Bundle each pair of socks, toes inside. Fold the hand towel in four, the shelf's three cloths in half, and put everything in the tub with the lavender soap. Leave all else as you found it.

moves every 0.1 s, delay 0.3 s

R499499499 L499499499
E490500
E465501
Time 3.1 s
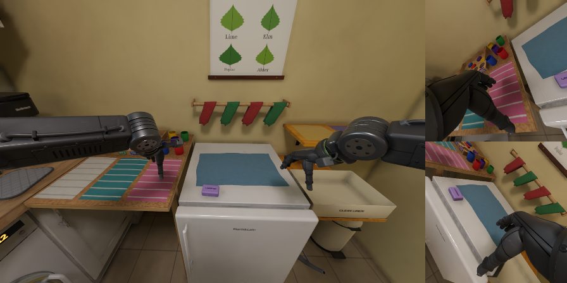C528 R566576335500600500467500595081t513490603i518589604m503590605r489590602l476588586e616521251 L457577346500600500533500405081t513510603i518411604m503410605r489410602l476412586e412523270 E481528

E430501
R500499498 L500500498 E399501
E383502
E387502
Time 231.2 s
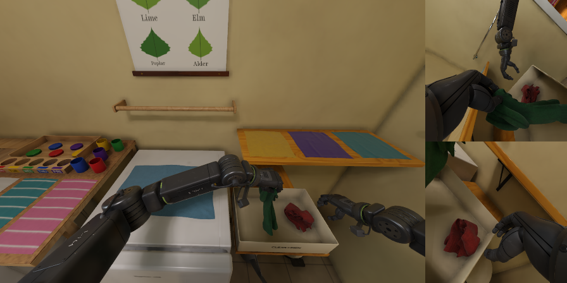C535 R611633325497598517482482597036t513515605i518563605m503564606r489564602l477566592e630566227 L553605327535590525407536502000t515461602i518448606m503452605r490457602l476456592e445590302 E500534

L491521497499499499500
L486519496
L482518495498500500500
L479518494498500500500e484517487
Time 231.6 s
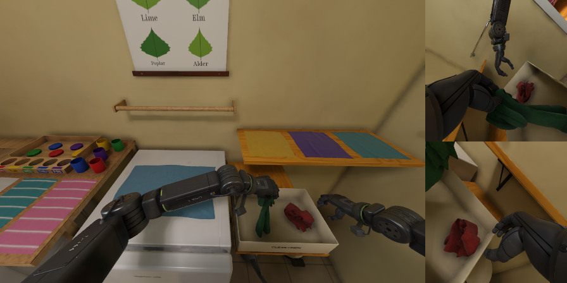C535 R611633325497598517482482597036t513515605i518563605m503564606r489564602l477566592e630566227 L552614327535590525407536501000t515461602i518448606m503452605r490457602l476456592e444594300 E500534

L478517493498500500500e485522483
L479517493498500500500e488525480
L480517494498500501500e489520483
L481518495498500502500
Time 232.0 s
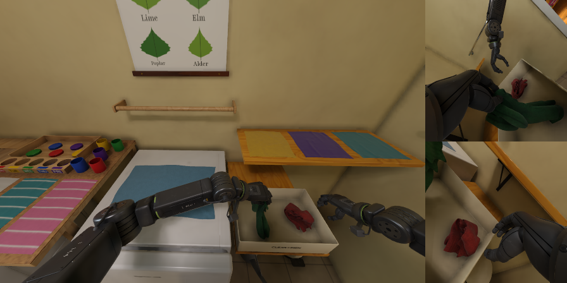C535 R611633325497598517482482597036t513515605i518563605m503564606r489564602l477566592e630566227 L546620325536590523407537500000t515461602i518448606m503452605r490457602l476456592e439598297 E500534

L482518495497500502500
L482517494497500502500
L482517494497500502500
L481517494498499502500
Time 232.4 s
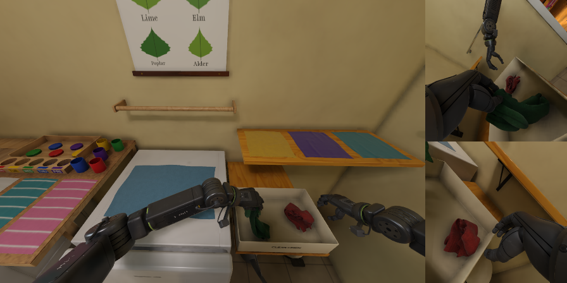C535 R611633325497598517482482597036t513515605i518563605m503564606r489564602l477566592e630566227 L540626324535591521407536499000t515461602i518448606m503452605r490457602l476456592e435605291 E500534

L482517494498499502500
L485513495
L491508497499500501500
hold
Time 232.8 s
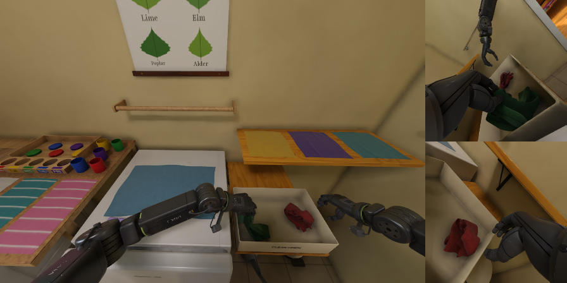C535 R611633325497598517482482597036t513515605i518563605m503564606r489564602l477566592e630566227 L534632322533593518406534498000t515461602i518448606m503452605r490457602l476456592e430607288 E500534

hold
hold
hold
hold
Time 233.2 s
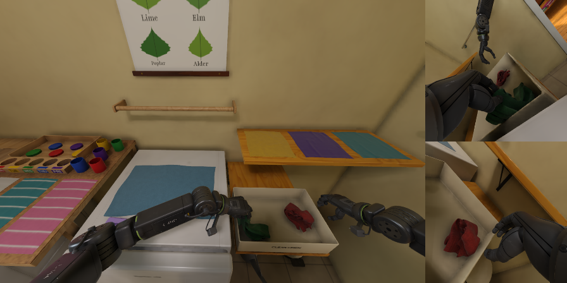C535 R611633325497598517482482597036t513515605i518563605m503564606r489564602l477566592e630566227 L531635321531593517405532497000t515461602i518448606m503452605r490457602l476456592e427608286 E500534

L499500498500500501500
L501505497499500503500
L503511495497500506500
L505513495496501509500
L508512495495501510500
L512507495496501511500
L516505495496501511500
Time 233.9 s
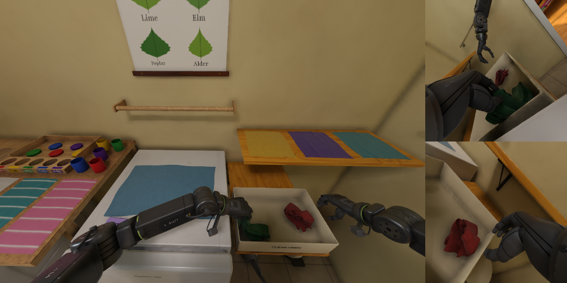C535 R611633325497598517482482597036t513515605i518563605m503564606r489564602l477566592e630566227 L531637321529594516405530497000t515461602i518448606m503452605r490457602l476456592e428608287 E500534

L518503495496501512500t503469479
L520503495496501512500e532489514
L519504496496501511500l500501500
L519505496496501510500m501512494
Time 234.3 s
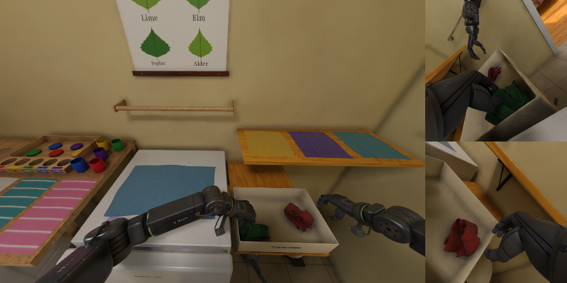C535 R611633325497598517482482597036t513515605i518563605m503564606r489564602l477566592e630566227 L535640319517598511402517497000t515461602i518448606m503452605r490457602l476456592e435607290 E500534

L518506497496502509500
L517507497496502508500m502512494r500501500
L516508497497502508500i498527488
L516509496497502508500e529488506
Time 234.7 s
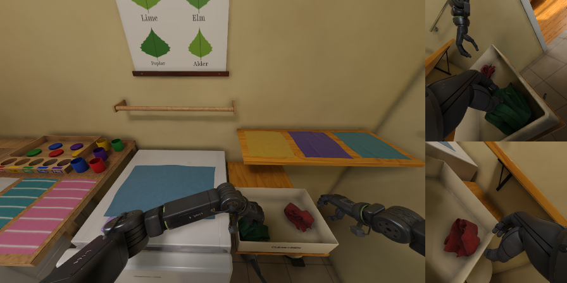C535 R611633325497598517482482597036t513515605i518563605m503564606r489564602l477566592e630566227 L541642318504600506400504497000t515461602i518448606m502452605r490457602l476456592e446604294 E500534

L516509497498502509500e529485507
L515510498499501509500i498527487e529484506
L514510498500501509500
L514511497500502509500t503468478
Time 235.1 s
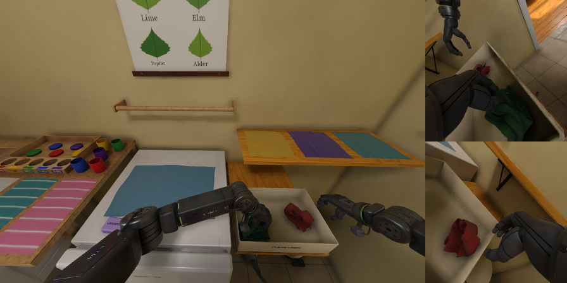C535 R611633325497598517482482597036t513515605i518563605m503564606r489564602l477566592e630566227 L547645317494600501400494500000t516461602i518448607m503453605r490458602l476457592e455602295 E500534

L513512497500502509500
L512513497501502508500
L508509498501501506500m500512494
hold
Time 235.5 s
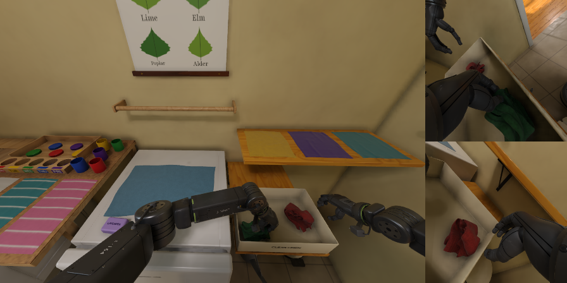C535 R611633325497598517482482597036t513515605i518563605m503564606r489564602l477566592e630566227 L552649316484599500401484502000t516462602i519448607m504453605r490458602l476457592e465597296 E500534

hold
Lr500501500l500501500
Lm503510495
hold
